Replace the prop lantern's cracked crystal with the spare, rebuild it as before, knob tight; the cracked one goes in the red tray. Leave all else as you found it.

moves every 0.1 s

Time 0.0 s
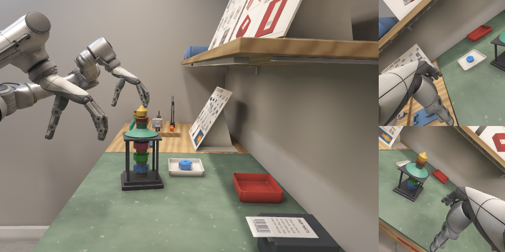C511 R434545443500600500599500515103t509490633i525612635m507613635r489613631e383531366 L442539564500600500401500485104t509510633i525388635m506387635r489387631e374518634

R499499500 L499499501
B501495504
R499499501 B503484515
B507470530
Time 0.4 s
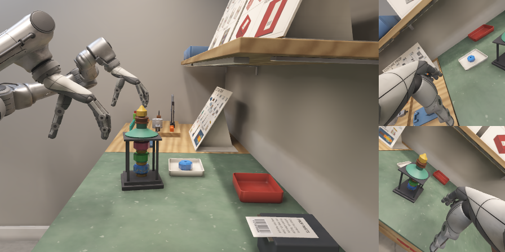C511 R437544444500600500598500518103t509490633i525612635m507613635r489613631e387531364 L441539565500600500402500482104t509510633i525388635m506387635r489387631e373518632

B510457542
B512448549
B513445552
B513447550
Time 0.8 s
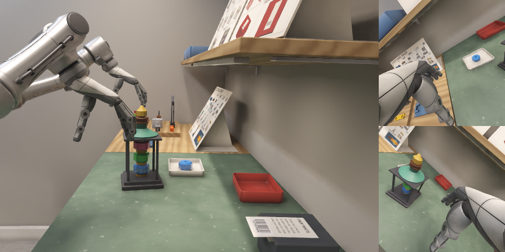C511 R454545443500600500595500532103t509490633i525612635m507613635r489613631e414531358 L440539563500600500405500468104t509510633i525388635m506387635r489387631e362518622

B511454544
B508466533
B504481519
hold
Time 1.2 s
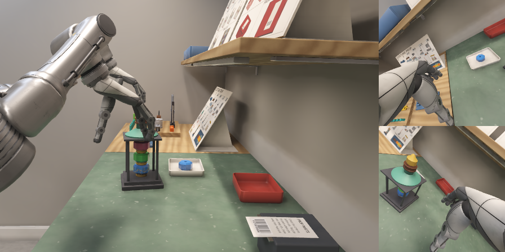C511 R463545444499600500592501540103t509490633i525612635m507613635r489613631e434531356 L440539562500600500408500460104t509510633i525388635m506387635r489387631e355518613

hold
hold
hold
hold
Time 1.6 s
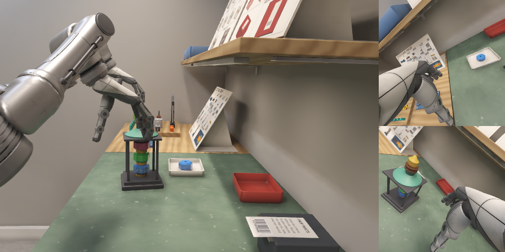C511 R462545444500600500592500540103t509490633i525612635m507613635r489613631e433531356 L439539563500600500408500460104t509510633i525388635m506387635r489387631e356518613

hold
hold
hold
hold
Rr500491501
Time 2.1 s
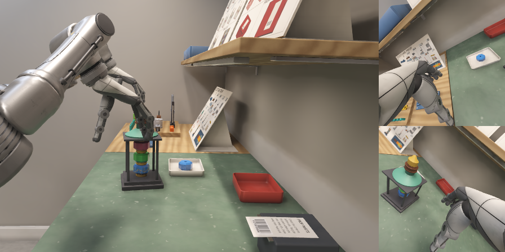C511 R462545444500600500592500540103t509490633i525612635m507613635r489613631e433531356 L439539563500600500408500460104t509510633i525388635m506387635r489387631e356518613

Rr499460495
Ri501500500r500434467
Rr500444446
Rr502472451
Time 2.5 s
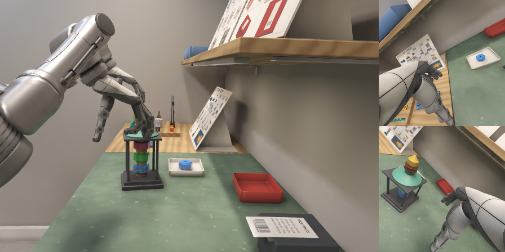C511 R462545444500600500592500540103t509490633i526612635m507613635r488548601e433531356 L439539563500600500408500460104t509510633i525388635m506387635r489387631e356518613

Rr501495474
Rr501500490
Rr500500495
R499496504t501505501i500496501m500497500 L497499505
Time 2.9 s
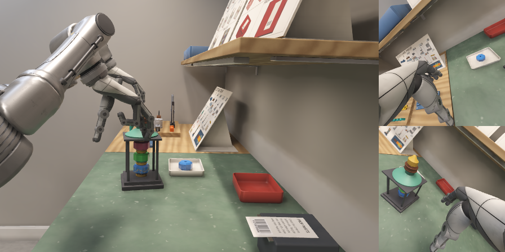C511 R462545444500600500592500540103t509490633i526612635m507613635r489543573e433531356 L439539563500600500408500460104t509510633i525388635m506387635r489387631e356518613

R500491512t501509501i500493501m500493500 L495499513
R501484523t502511500i500490500m500490500e520491524 L491500523
R502478533t502510500i500490500m500489500e523481532 L488500533
R503473539t502509500i500491499m500489500e523474537 L487499535
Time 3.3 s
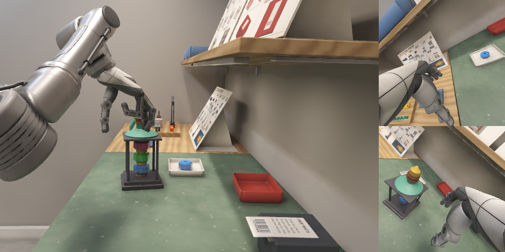C511 R463539453499600500592501540084t511502634i526601636m506603635r489543572e440527366 L436539572500600500408500460104t509510633i525388635m506387635r489387631e348519616

R505472541t502510500i500491500m500489500e520470539 L489499531
R507472540t502511500i500490500m500489500e516470539 L492499522
R510473540t502511500i500489500m500489500e512470538 L495499514500499500500
R510477540t501504500i500494500m500493500e512476540 L497499507
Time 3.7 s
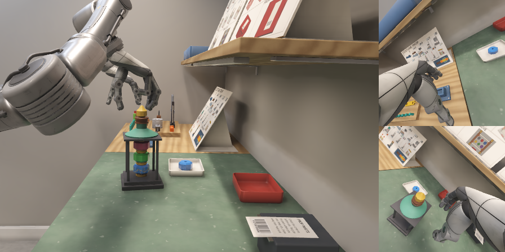C511 R466527471499600499592501540058t513514634i526589636m506589635r489543572e447513383 L433539582500600500408500460104t509510633i525388635m506387635r489387631e339520619

R507483541t500511499i499495500m500494499r500501498
R503491538t500499500i500499500m500499500r500500499 L499499500
R498499532t500501500i500496500m500497500
R496502523t500504500i500496500m500497500e503494518
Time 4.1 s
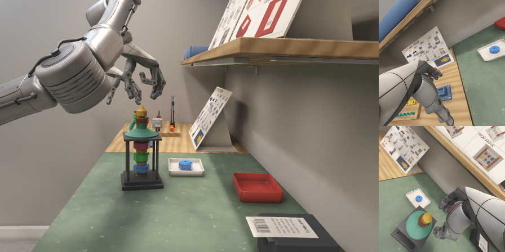C511 R467523487499600499592501540050t513518634i525584636m506584635r489543571e451508399 L432539583500600500409500460104t509510633i525388635m506387635r489387631e339520619

R497502514t502523495i499489498m500489497r500501498e499491509
R498500506t500501500i500499500m500499500r500500501e499495503
Rr500500501e500499501
hold
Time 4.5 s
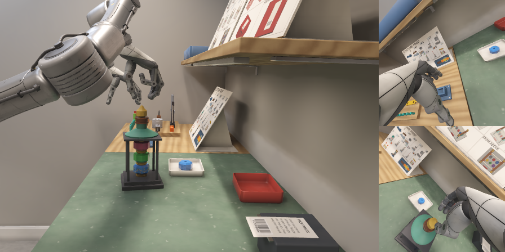C511 R467524492500600499592500540039t514525633i525580635m506580635r489543571e450505401 L432539583500600500409500460104t509510633i525388635m506387635r489387631e339520619

hold
hold
R499499500
hold
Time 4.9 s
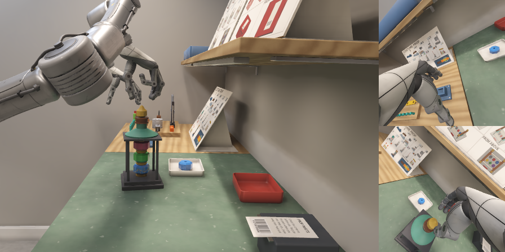C511 R467524492500600500592500540045t514520634i525581636m506581635r489543571e450505401 L432539583500600500409500460104t509510633i525388635m506387635r489387631e339520619

L499498498
hold
hold
hold
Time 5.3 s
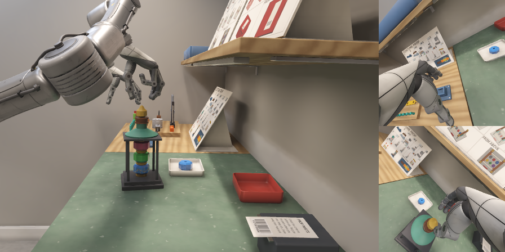C511 R467524492500600500592500540045t514520634i525581636m506581635r489543571e450505401 L432539582500600500409500460104t509510633i525388635m506387635r489387631e339520619

R499510498
R498520498t500502500i500498500m500499500
R499523498t500503500 L499499499
R499521499t501508499i500496499m500497499r500500498
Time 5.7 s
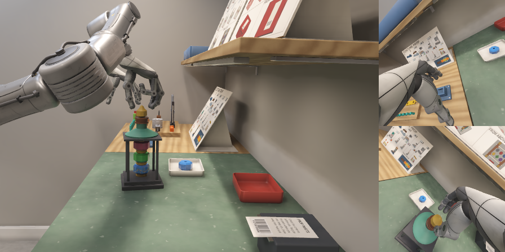C511 R467532491500600500592500540041t514522634i525579636m506580635r489543571e451509400 L432539582500600500409500460104t509510633i525388635m506387635r489387631e339520619

R499516499t500500501i500499500m501500500r501500500
R499511499500502499500t500499500m500499500r500500501
R499505499500510499500m500500501r500500501
R498501500500521500500t500499500
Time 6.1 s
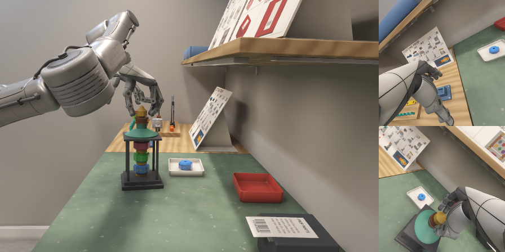C511 R467536491500600500595500530040t514523634i525579636m507579635r489543572e452510400 L432539582500600500409500460104t509510633i525388635m506387635r489387631e339520619

R498500501500534500500e495470524
R498499501500543500500e486450531
R499498500500548500500e481445537
R499498499499549500500e478449542
